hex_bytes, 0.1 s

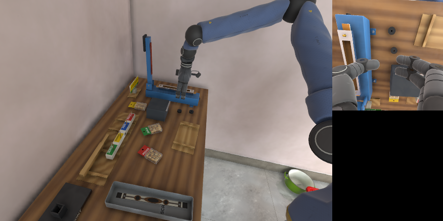R 131 562 870, -1 100 2, -22 1 -98, 36, tips 0 -30 159, 15 28 160, -15 29 160. Base. Camera 679, 4 62 78, 100 -7 0

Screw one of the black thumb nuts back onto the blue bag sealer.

80783C8E5800800800C2E800800800800800800800800800800800800
